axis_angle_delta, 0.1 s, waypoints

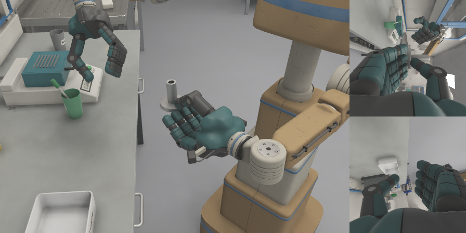R 594 -364 304, 31 58 -75, -71 67 22, 46, tips 0 -38 180, 43 34 184, 14 34 184, -14 34 184, -43 34 184. L 544 -102 261, -14 -99 -8, 1 -8 100, 5, tips 0 20 179, 43 -11 183, 14 -11 183, -14 -11 183, -43 -11 183. Camera 1064 325 783, -59 -51 -63, -66 75 0

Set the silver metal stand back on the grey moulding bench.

right position: -1.5 5.9 2.5; rotation: -0.14 -0.12 0.98 10.2; thumb: 0.0 0.0 0.0; index: 0.0 0.0 0.0; middle: 0.0 0.0 0.0; ring: 0.0 0.0 0.0; little: 0.0 0.0 0.0
left position: -0.1 0.0 0.1; rotation: -0.98 0.06 0.16 0.2; gripper: 0.0; thumb: 0.0 -2.1 -0.9; index: 0.0 1.0 -0.4; middle: 0.0 1.3 -0.6; ring: 0.0 1.3 -0.6; little: 0.0 1.0 -0.4
